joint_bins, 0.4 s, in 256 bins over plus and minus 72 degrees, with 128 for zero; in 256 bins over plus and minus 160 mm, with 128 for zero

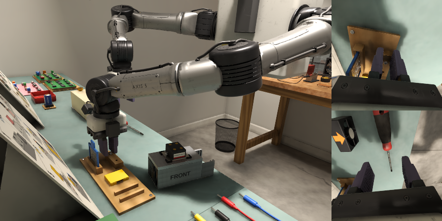R joints 98 52 -116 119 84 -70 147, 440 -245 110, 0 0 -100, -99 -17 0, 56. L joints 77 0 -98 58 83 -77 -30, 587 -59 36, 0 0 -100, -100 0 0, 17. Torso joints 367. Camera 826 508 368, -58 -74 -34, -80 60 3

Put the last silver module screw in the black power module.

128 128 128 128 128 128 128 153 128 128 128 128 128 128 128 30 128
